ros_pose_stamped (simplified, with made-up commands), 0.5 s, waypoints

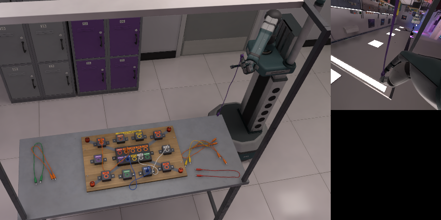R 539 502 682, 51 -6 86, 11 99 0, 1, tips 12 35 124, 16 58 125, 6 45 65. Base. Camera 1335 1668 1846, -22 -60 -77, -97 24 10
pose: {position: {x: 0.5389, y: 0.5025, z: 0.6823}, orientation: {x: 0.016, y: 0.267, z: -0.053, w: 0.962}}
gripper: {position: 0.0014}
thumb: {thumb_x: 0.0122, thumb_y: 0.0348, thumb_z: 0.1241}
index: {index_x: 0.0160, index_y: 0.0576, index_z: 0.1248}
middle: {middle_x: 0.0064, middle_y: 0.0448, middle_z: 0.0646}
base: {forward: 0.0000, left: 0.0000, turn_left: 0.000}

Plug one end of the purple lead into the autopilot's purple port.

pose: {position: {x: 0.5284, y: 0.5140, z: 0.6839}, orientation: {x: 0.013, y: 0.268, z: -0.043, w: 0.962}}
gripper: {position: 0.0000}
thumb: {thumb_x: 0.0131, thumb_y: 0.0404, thumb_z: 0.1226}
index: {index_x: 0.0168, index_y: 0.0524, index_z: 0.1232}
middle: {middle_x: 0.0063, middle_y: 0.0449, middle_z: 0.0649}
